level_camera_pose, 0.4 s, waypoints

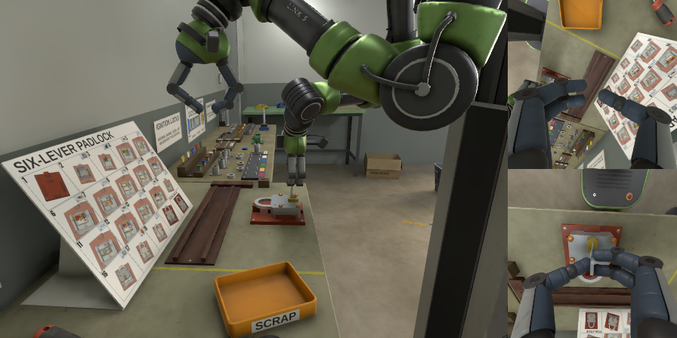R 97 283 752, -3 100 -1, 6 -1 -100, 0, tips 0 -8 129, 12 9 130, -12 7 130. L -84 66 552, 0 100 0, -97 0 -25, 15, tips 0 17 129, 12 -15 131, -12 -15 131. Base. Camera 372, -1 30 95, 100 2 0
R524571438497600499506499400000t500500500i500500500m500500500 L479517388500600500403500475015t500500500i500500500m500500500 B500500500

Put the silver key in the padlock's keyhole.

R524575438t500504498i500495497m500498498 Lt500499500
